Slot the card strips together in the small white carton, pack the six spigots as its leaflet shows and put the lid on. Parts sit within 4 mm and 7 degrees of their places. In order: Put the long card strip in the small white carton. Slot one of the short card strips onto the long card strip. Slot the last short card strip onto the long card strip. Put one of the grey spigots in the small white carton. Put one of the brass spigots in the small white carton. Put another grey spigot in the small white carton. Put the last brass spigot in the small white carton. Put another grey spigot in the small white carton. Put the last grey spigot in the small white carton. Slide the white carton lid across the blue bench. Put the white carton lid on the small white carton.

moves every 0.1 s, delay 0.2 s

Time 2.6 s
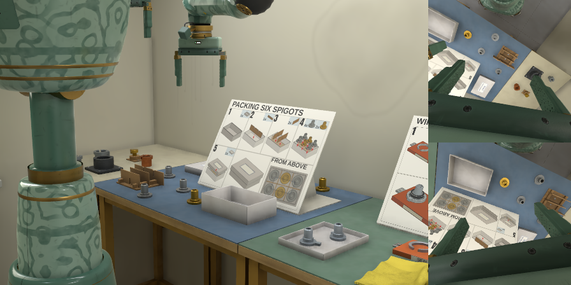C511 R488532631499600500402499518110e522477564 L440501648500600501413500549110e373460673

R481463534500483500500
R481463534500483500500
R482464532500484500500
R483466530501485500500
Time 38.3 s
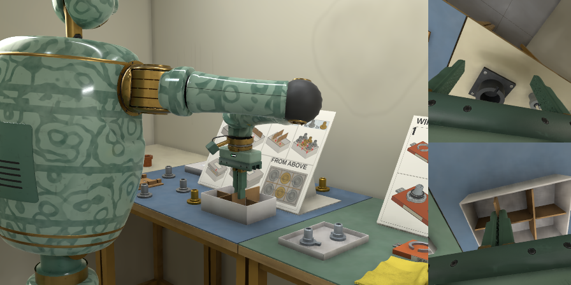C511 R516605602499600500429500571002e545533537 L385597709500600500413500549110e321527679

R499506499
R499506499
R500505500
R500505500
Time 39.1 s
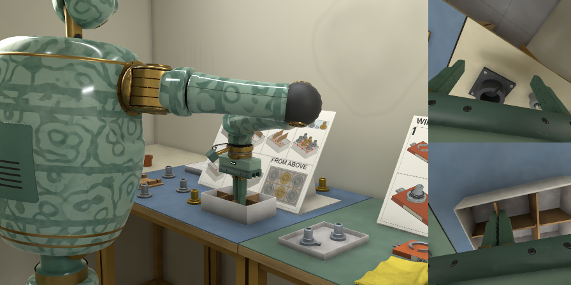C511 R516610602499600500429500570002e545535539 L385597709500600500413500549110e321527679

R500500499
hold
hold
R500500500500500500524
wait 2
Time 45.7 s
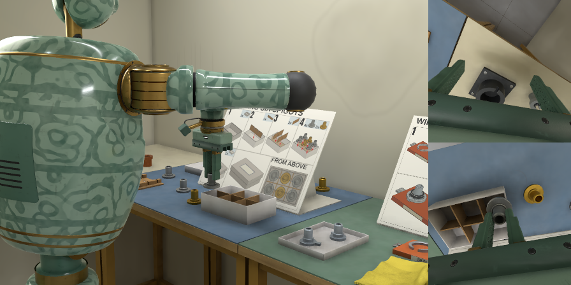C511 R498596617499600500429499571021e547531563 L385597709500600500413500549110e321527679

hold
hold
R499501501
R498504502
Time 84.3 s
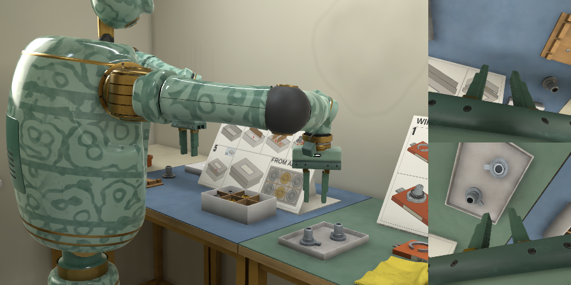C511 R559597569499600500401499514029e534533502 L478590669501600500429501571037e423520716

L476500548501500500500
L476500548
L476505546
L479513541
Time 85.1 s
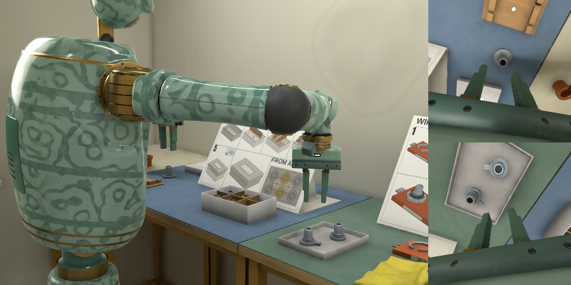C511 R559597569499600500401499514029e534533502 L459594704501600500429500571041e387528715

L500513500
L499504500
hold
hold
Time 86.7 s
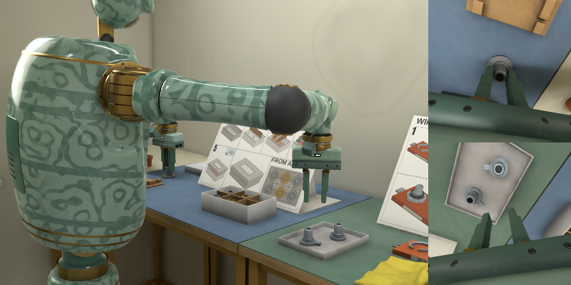C511 R559597569499600500401499514029e534533502 L458613707500600501429499570021e391531716

hold
L499488499
L500476498
L503465494
L508460487
L516468475
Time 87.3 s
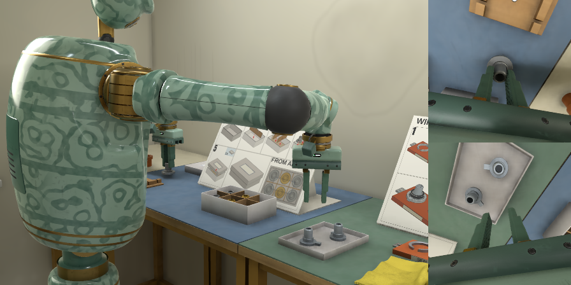C511 R559597569499600500401499514029e534533502 L458608706500600501429500570021e389530716

L525481463e538490505
L530492457e549488504
L531498456
L530500455
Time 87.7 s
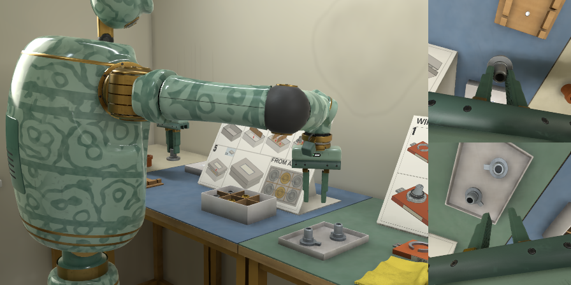C511 R559597569499600500401499514029e534533502 L464595699501600501429500570021e397527717

L530500455500500500500
L531500455
L531501455
L531501455
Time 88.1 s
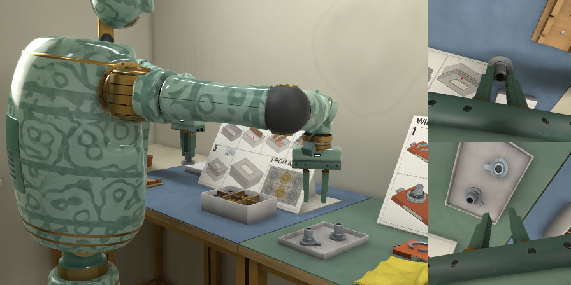C511 R559597569499600500401499514029e534533502 L479595678500600502429499570021e420523716

L531500454
L532500454
L532500455
L532500455
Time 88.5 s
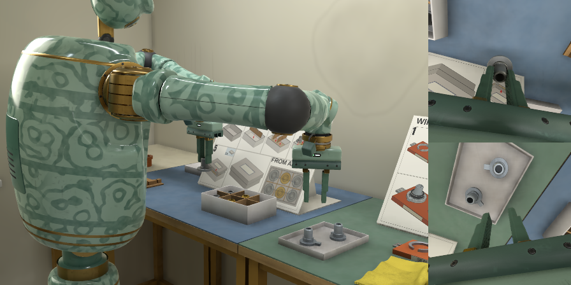C511 R559597569499600500401499514029e534532502 L493595659500600502429499570021e444521708

L531500455
L531500455
L531500455
L532501455
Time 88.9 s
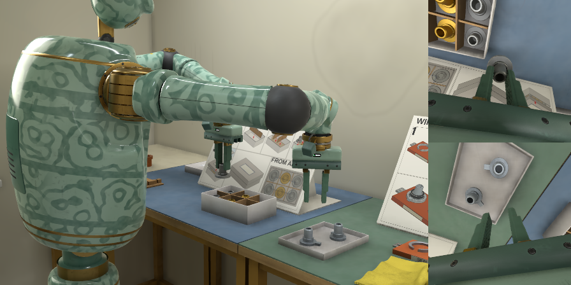C511 R559597569499600500401499514029e534532502 L507595640500600502429499570021e463521694

L532501455
L530500457
L527500461
L521504471
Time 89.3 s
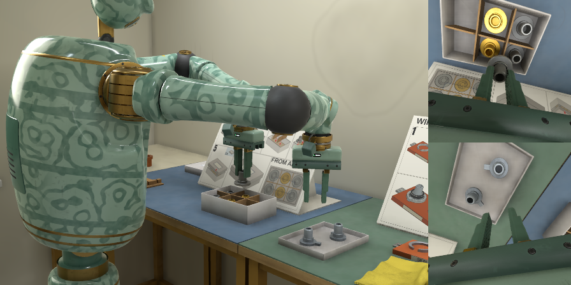C511 R559597569499600500401499514029e534532502 L519596623500600502429499570021e477522675

L513507482
L506505493
hold
hold
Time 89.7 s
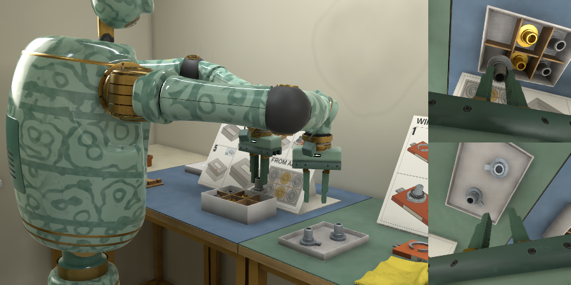C511 R560597569499600500401499514029e534533502 L530598608500600501429499570021e483526660

hold
hold
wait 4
L500501498
L499504496500501500500
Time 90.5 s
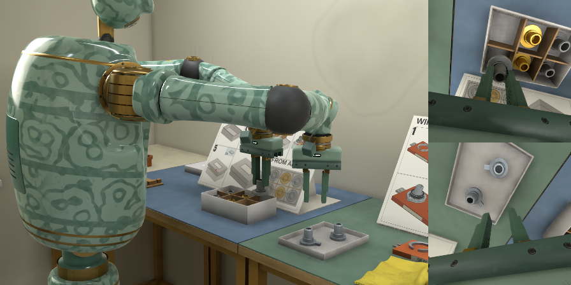C511 R559597569499600500401499514029e534533502 L531598608501600501429500570021e483526660

L499514497
L500523499
L500526500
L499523500
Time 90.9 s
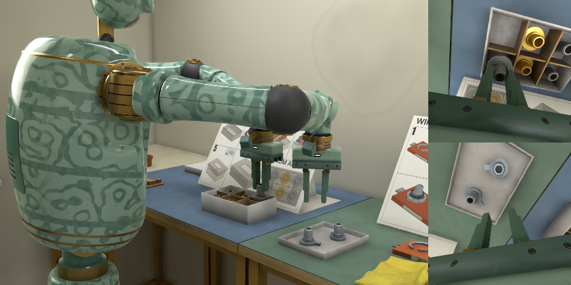C511 R559597569499600500401499514029e534532502 L531602607500600501429499571021e483528659

L499516500
L500509500
L500504500
hold
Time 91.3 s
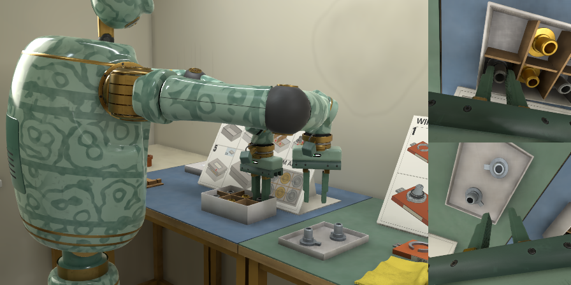C511 R559597569499600500401499514029e534533502 L531611607500600501429500571021e483535658

hold
L499500500500500501510
L499500500500500500509
hold
hold
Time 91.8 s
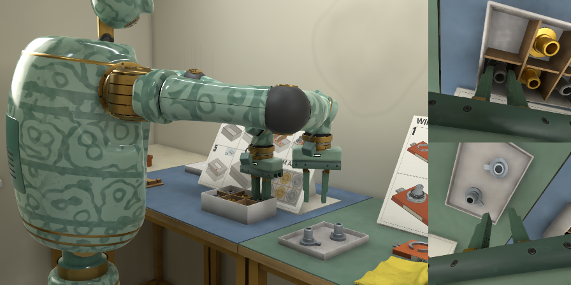C511 R559597569499600500401499514029e534533502 L531612607501600501429500571022e483535658

hold
L500499500
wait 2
L499488500
L499475501
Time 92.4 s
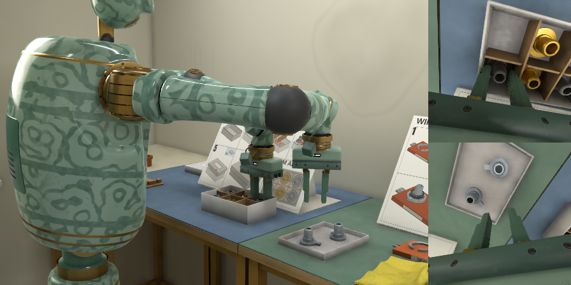C511 R559597569499600500401499514029e534533502 L531612607501600501429500571030e483535658

L495465508501502499500
L490460517501505498500
L484465531502509495500
L479474542503513494500
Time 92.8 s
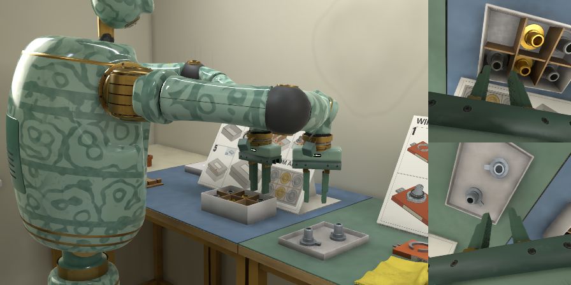C511 R560597569499600500401499514029e534533502 L529601609502600502431500572030e483529661

L477480547504514493500
L476481547504514493500
L476481546504515493500e465492548
L476481547504515493500e461497546
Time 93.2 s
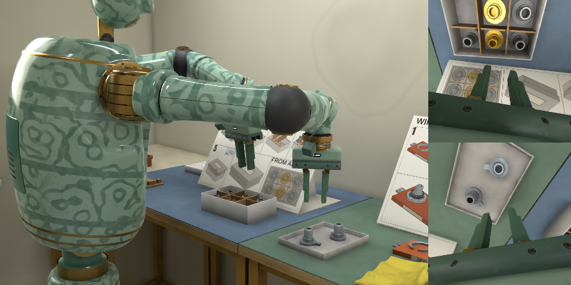C511 R559597569499600500401499514029e534533502 L521589627513599505445503584030e474519679

L476481548504514493500
L476481547503514493500
L476481546503515493500
L477482547504515492500
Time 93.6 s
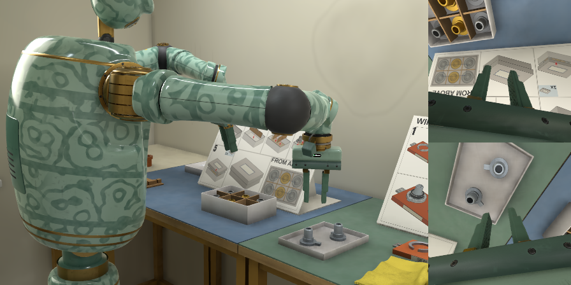C511 R559597569499600500401499514029e534533502 L511581646525597506465504594030e457517699

L478485549504515492500
L479490550504514493500
L481497551503510494500
L484504552502506496500
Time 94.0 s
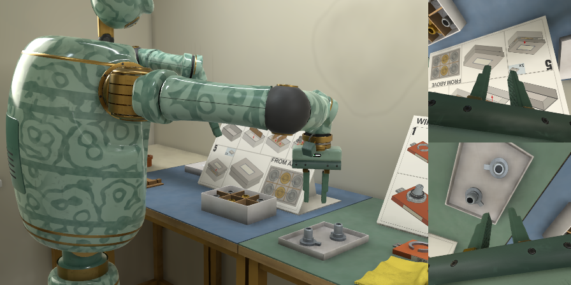C511 R559597569499600500401499514029e534533502 L501574667537593504487502599030e431519713

L488511552501503498500
L491517552
L496521551
L501522550500500500503
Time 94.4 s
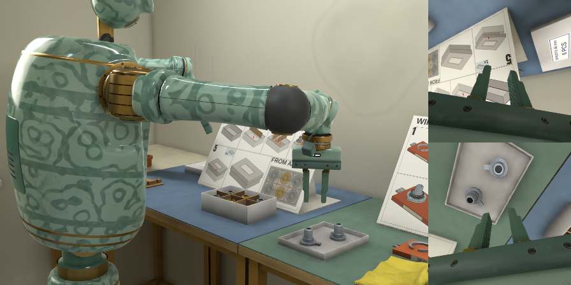C511 R559597569499600500401499514029e534533502 L494577689542591502495500600030e407526718

L509522547500504497500
L518520544500508494505
L527517541500512492500
L534515537499515491504
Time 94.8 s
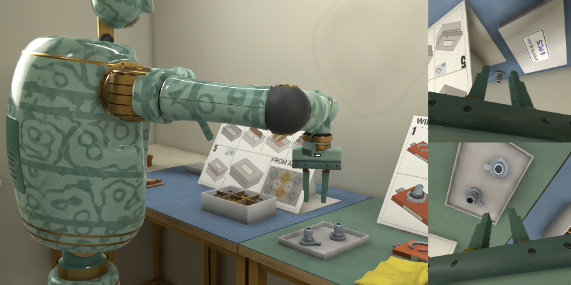C511 R559597569499600500401499514029e534533502 L495587710544590500500500600036e399530717

L539514533499516490500e531511499
L542514529499516489500e539513497
L545514517500513491500
L547517503500510493500
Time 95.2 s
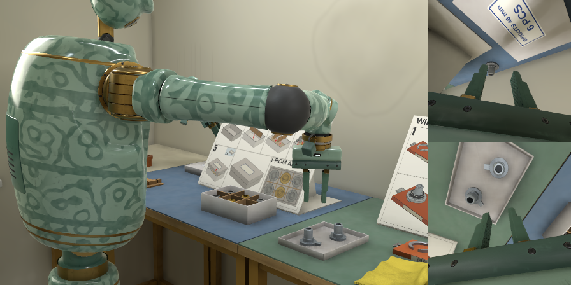C511 R559597569499600500401499514029e534532502 L509594726553584487522501598040e408534717

L545519485500505496500
L542519472500502498503
L536513469
L531509472
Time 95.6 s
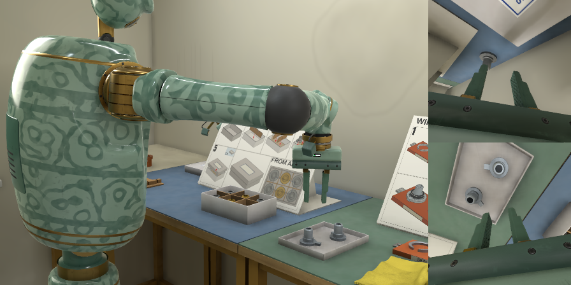C511 R560597569499600500401499514029e534532502 L528602725557580479534500594042e427542714

L525504477
L519501482
L510499490
hold
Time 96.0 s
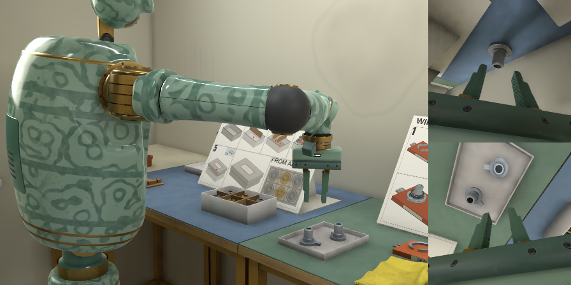C511 R560597569499600500401499514029e534532502 L540606715557579479534500594043e439545709

L500499499
hold
hold
hold
hold
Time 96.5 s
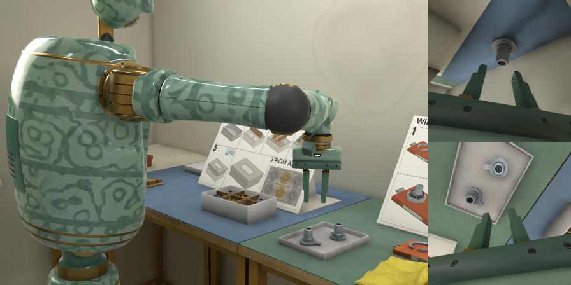C511 R559597569499600500401499514029e534532502 L542606714557579480534499594043e442545708

L499499499
hold
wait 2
L500505500e502499499
L500511501
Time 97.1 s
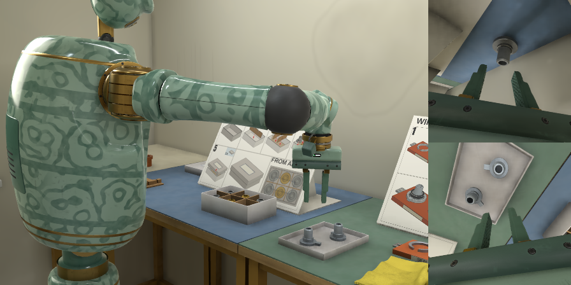C511 R559597569499600500401499514029e534532502 L542606713558579480534499594043e441545708

L500513501
L500512500
L500507500501499500500
hold
